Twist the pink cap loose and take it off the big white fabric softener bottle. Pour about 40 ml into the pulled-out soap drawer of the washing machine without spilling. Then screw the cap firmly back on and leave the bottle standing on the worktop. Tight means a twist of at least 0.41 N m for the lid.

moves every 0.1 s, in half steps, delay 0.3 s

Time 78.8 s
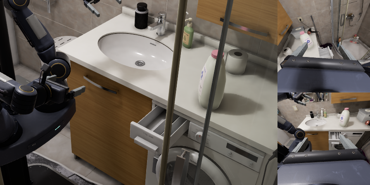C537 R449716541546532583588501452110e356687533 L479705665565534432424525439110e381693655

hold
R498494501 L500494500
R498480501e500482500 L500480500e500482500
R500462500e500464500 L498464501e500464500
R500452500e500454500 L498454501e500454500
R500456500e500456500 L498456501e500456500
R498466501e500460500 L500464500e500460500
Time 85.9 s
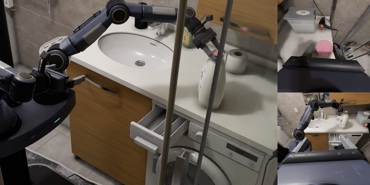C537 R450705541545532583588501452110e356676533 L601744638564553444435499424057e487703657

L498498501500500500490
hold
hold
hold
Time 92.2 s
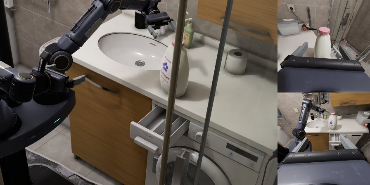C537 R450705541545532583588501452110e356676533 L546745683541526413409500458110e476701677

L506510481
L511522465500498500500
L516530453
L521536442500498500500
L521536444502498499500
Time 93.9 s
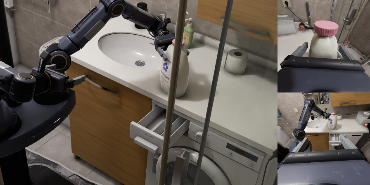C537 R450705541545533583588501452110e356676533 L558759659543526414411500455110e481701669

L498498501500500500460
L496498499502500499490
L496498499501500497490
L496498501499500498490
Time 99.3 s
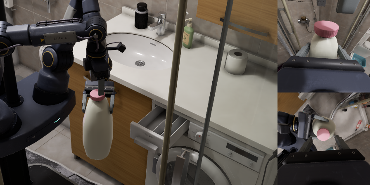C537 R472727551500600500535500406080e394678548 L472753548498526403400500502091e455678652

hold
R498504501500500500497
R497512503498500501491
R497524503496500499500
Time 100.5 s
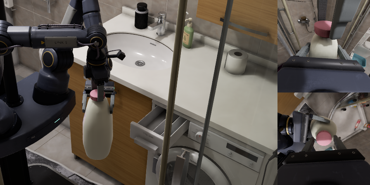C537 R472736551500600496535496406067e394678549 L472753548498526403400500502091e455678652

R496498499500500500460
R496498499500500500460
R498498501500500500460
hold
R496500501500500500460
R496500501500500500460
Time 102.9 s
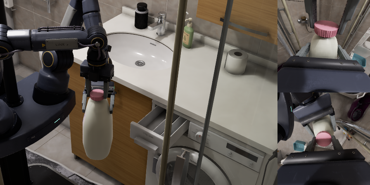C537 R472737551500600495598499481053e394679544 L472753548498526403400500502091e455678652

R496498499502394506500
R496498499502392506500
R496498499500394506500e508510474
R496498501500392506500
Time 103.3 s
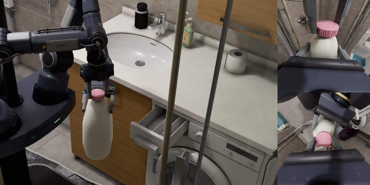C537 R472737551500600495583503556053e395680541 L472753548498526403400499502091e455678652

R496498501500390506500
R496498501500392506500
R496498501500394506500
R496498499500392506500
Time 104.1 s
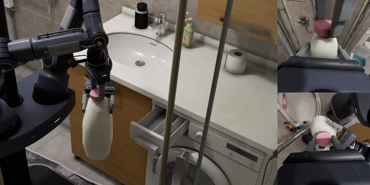C537 R472736551500600496445503583053e397684532 L472753548498526403400499502091e455678651

R496498499499392504500
R496498499500392506500
R498498501499394504500
R496498501499394504500
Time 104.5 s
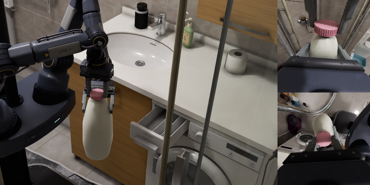C537 R472736551500600496402501519053e398687528 L472753548498526403400500502091e455678651

R496498501499400504500
R498494501499436503500
R498490501
R496492501500496500500
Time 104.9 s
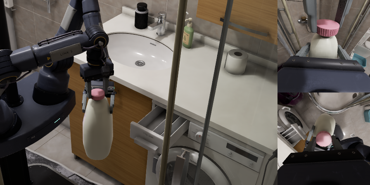C537 R472736551500600496417498444053e400690525 L472753548498526403400500502091e455678652

hold
hold
hold
R498494501
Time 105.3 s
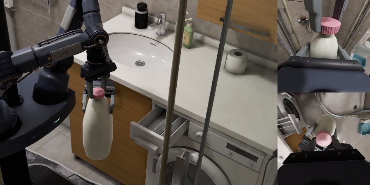C537 R472735551500600496429497430053e401691524 L472753548498526403400500502091e455678652

R497488499 L496496501
R493480498
R487474494
R473472484
R459474472
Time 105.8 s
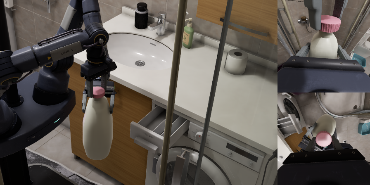C537 R472734551500600496429497430053e401691524 L472753548498526403400500502091e455678652

R440478461
R432484453
R432490455e431486477
R442494460
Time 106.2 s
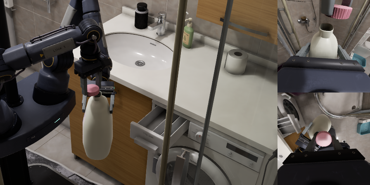C537 R466728547500600496429497430053e396688523 L472753548498526403400500502091e454678652

R459496472
R473496484
R485498494
hold
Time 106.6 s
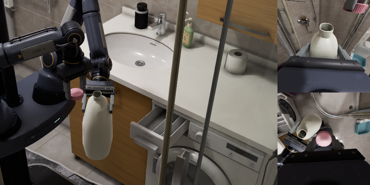C537 R453727537500600496429497430053e381685519 L472753548498526403400500502091e455678652

R498498501
hold
L499496503
L504496507501500496500
L515496512501498491500
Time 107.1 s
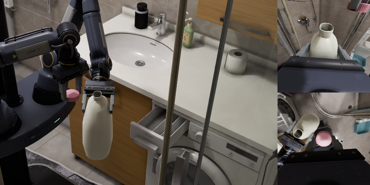C537 R451726536500600496429497430053e377684518 L472753548498526403400500502091e455678651

L529494524503496484500
L544494536503492478500
L559494550504490473500
L568496564504488473500
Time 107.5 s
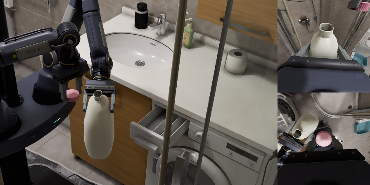C537 R451726536500600496429497430053e377684518 L474753549500527404400503501091e454678652

L575498574502486474500
L579500577502486476500
L579500579501486478500
L580502581501484478500
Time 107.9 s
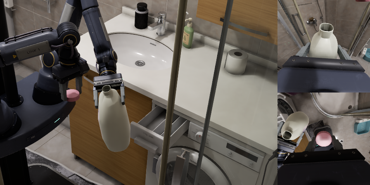C537 R451726536500600496429497430053e377684518 L486753559511529405402520495091e449677658

L579504583503484478500
L577506584504484480500
R498500501 L574506583504484480500
R501502504502500499500 L577508584504484480500
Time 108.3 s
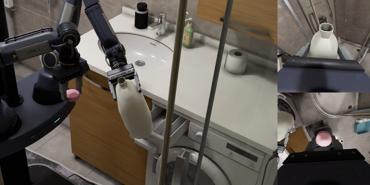C537 R451726536500600496429497430053e377684518 L503754576526528408408536485091e448677661

R513510515503498497500 L575508585506484479500
R529518528506498494500 L575510587506484479500
R549528545511496490500 L575510585508484478500
R563536555515496489500 L573514585508486478500e545520489
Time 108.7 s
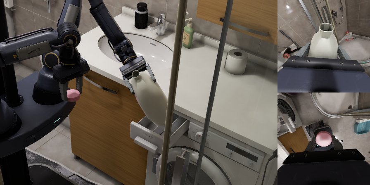C537 R452727536500600496429497430053e377684518 L519756594540526412416549476091e451678661

R572542562518496485500 L572516583509486476500
R575544568520494483500 L568520578510486473500
R577544571520494483500 L560524573513486470500
R579542571518494484500 L550530561514488468500
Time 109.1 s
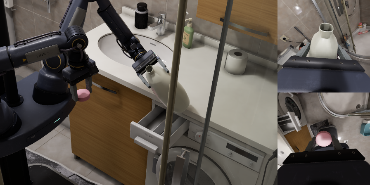C537 R462732545506600503431507428053e385687517 L535759613553524419427562470091e459681660

R577542567518496484500 L538532544514492468500
R577544567520494483500 L527536529516496467500
R577542567520494483500 L518540515518498465500
R578542569520494483500 L511544509518498465500
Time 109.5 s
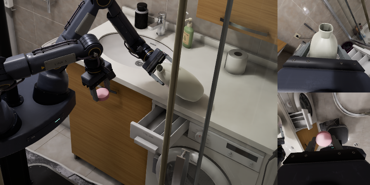C537 R476741558515598516434521428053e398693517 L548764627563519425441575470091e470688659

R578542569520496483500 L506544506518500465500
R578542569520496483500e568558513 L501542504518500465500
R580542568520494483500e567562518 L501536502518500466500
R577542567520494483500e563562525 L500528500517500469500
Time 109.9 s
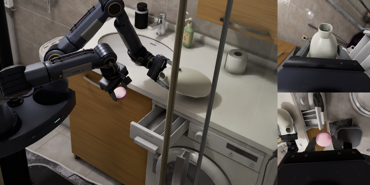C537 R495751574525592531441540429053e411701519 L554774633570511429464591479090e481697660

R568536559516496484500e554556528 L500518500515502474500
R557530550515496487500 L497512499511500477500
R541520535511498490500 L498504501509500482500
R524512521506500494500 L497502499506500487500
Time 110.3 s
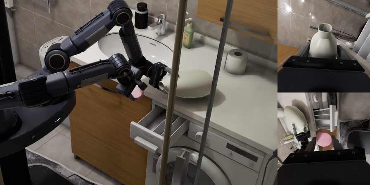C537 R512761589533583545449555434053e424713524 L555783634572504430485598490090e489707660

R510504511503500495500
L496496499503500495500
L496494501503500495500
hold
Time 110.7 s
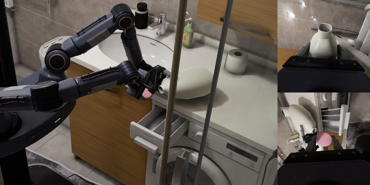C537 R522766598537577552454564438053e431721528 L555786634572500430496600496090e492711660

hold
hold
L499496503505498490500
L502498506509494484500
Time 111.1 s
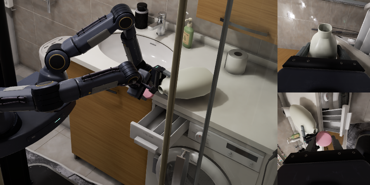C537 R522767598538577552455564438053e432721528 L555786634572500430497600497090e492711660

L501496504511496482500
L498494501509500482500
L496492499509500482500
L496492499509500482500
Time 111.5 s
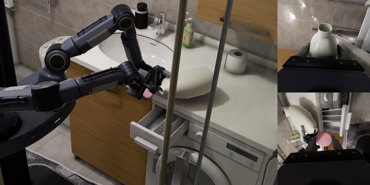C537 R522767598538577552455564438053e432721528 L556786634573499432501600500090e492712660

L497492499506500485500
R497498499 L497494499504500488500
L496494499504500492500
L496494499504500494500
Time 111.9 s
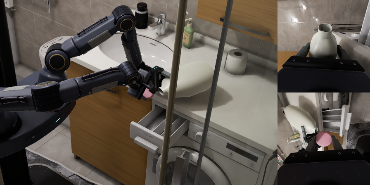C537 R522767598538577552455564438053e432721528 L556786635573496432510599506090e493713660

L497494499503500495500
hold
hold
hold
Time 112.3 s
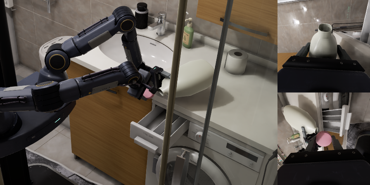C537 R522767598538577552455564438053e432721528 L556785635573494432516598509090e493714660

hold
hold
hold
hold
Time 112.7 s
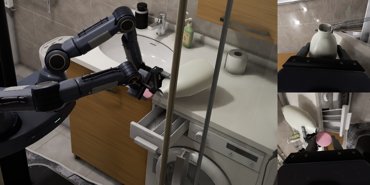C537 R522767598538577552455564438053e432721528 L556785634573494432516598509090e494714659

hold
hold
hold
hold
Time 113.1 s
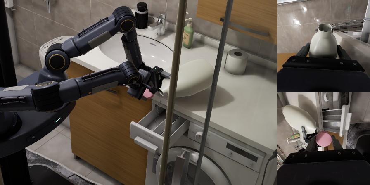C537 R522767598538577552455564438053e432721528 L556785634573494432516598509090e494714659

hold
hold
hold
hold
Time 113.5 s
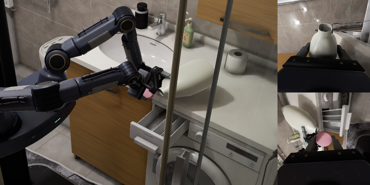C537 R522767598538577552455564438053e432721528 L556785634573494432516598509090e494714659

hold
hold
hold
hold
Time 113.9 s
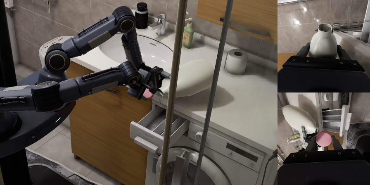C537 R522767598538577552455564438053e432721528 L556785634573494432516598509090e494714659

hold
hold
hold
hold
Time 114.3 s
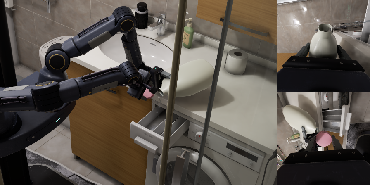C537 R522767598538577552455564438053e432721528 L556785634573494432516598509090e494714659

hold
hold
hold
hold
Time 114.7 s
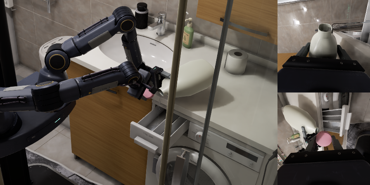C537 R522767598538577552455564438053e432721528 L556785634573494432516598509090e494714659

hold
hold
hold
hold
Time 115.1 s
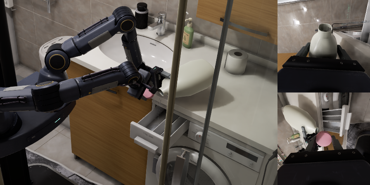C537 R522767598538577552455564438053e432721528 L556785634573494432516598509090e494714659

hold
hold
hold
hold
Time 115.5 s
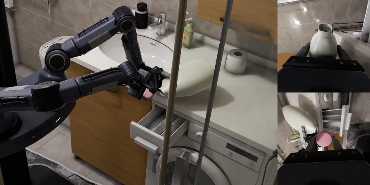C537 R522767598538577552455564438053e432721528 L556785634573494432516598509090e494714659

hold
hold
hold
hold
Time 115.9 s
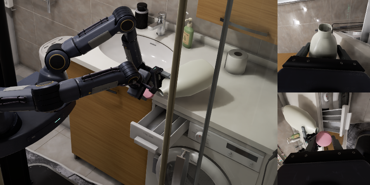C537 R522767598538577552455564438053e432721528 L556785634573494432516598509090e494714659

hold
hold
L497496499499500498500
L498498501494500508500
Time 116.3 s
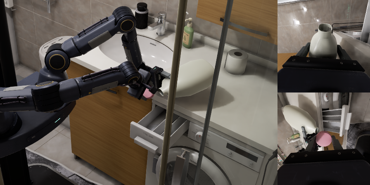C537 R522767598538577552455564438053e432721528 L556785634573494432516598509090e494714659

L498498501488500521500
L496496501485500526500
L496492499487500523500
L497492499492500513500
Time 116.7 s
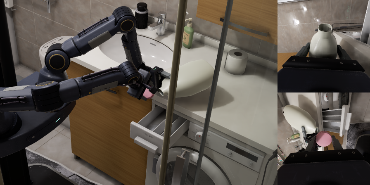C537 R522767598538577552455564438053e432721528 L556786634573495432513599507090e493714660

hold
hold
L498494501
hold
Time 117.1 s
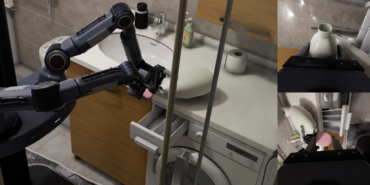C537 R522767598538577552455564438053e432721528 L556786634573502432495600497090e491710660

hold
hold
hold
L498494501503500495500
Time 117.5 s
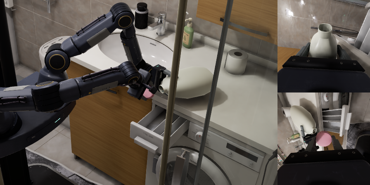C537 R522767598538577552455564438053e432721528 L556786634573502432494600497090e491710660

hold
hold
hold
hold
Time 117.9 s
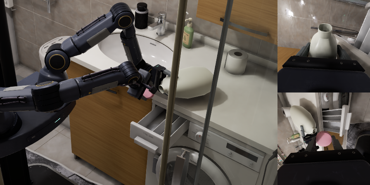C537 R522767598538577552455564438053e432721528 L556786635573502432494600497090e491710660

hold
hold
hold
hold
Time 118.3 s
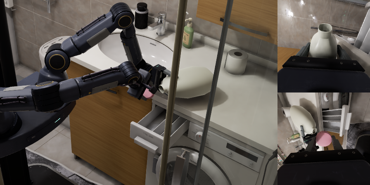C537 R522767598538577552455564438053e432721528 L556786635573502432494600497090e491710660

hold
hold
L496496499504500488500
L497498499509500482500e512514492
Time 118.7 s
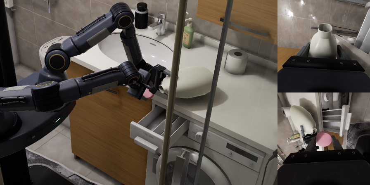C537 R522767598538577552455564438053e432721528 L556786635573502432494600497090e491710660

L497498499510500480500
L497496499510500480500
L496494501508500480500
L496492499509500482500
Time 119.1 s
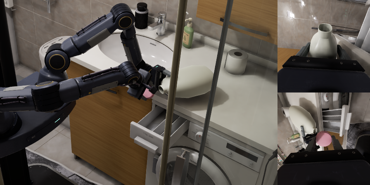C537 R522767598538577552455564438053e432721528 L556786635574500432499600500090e492711660

L496494499508500485500
L495494497506500487500
L497494499505500490500
hold
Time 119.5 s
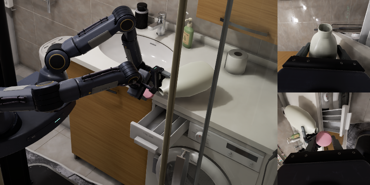C537 R522767598538577552455564438053e432721528 L556786635573496432512599506090e493713659

hold
hold
hold
hold
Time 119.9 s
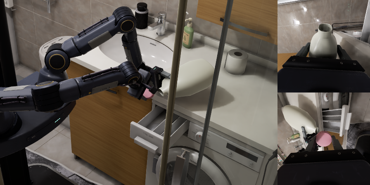C537 R522767598538577552455564438053e432721528 L556785634573494432517598509090e494714659

hold
hold
hold
hold
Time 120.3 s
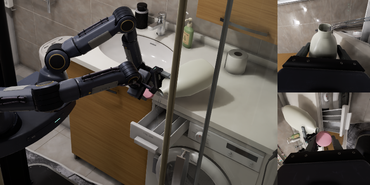C537 R522767598538577552455564438053e432721528 L556785634573494432517598509090e494714659

hold
L496496499499500498500
L498498501494500508500
L498500501488500521500
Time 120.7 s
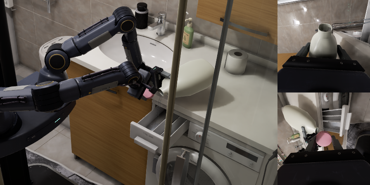C537 R522767598538577552455564438053e432721528 L556785634573494432517598509090e494714659

L498496501485500526500
L497494499487500523500
L497492499493500511500
L497494499498500501500
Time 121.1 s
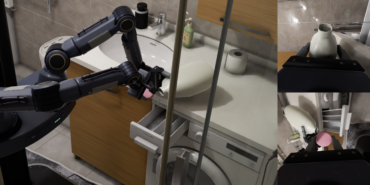C537 R522767598538577552455564438053e432721528 L556786635573497432508600505090e493713659

hold
hold
hold
hold
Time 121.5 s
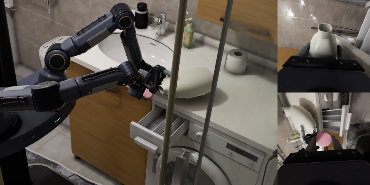C537 R522767598538577552455564438053e432721528 L556786634574502432496600498090e492710660

hold
hold
hold
hold
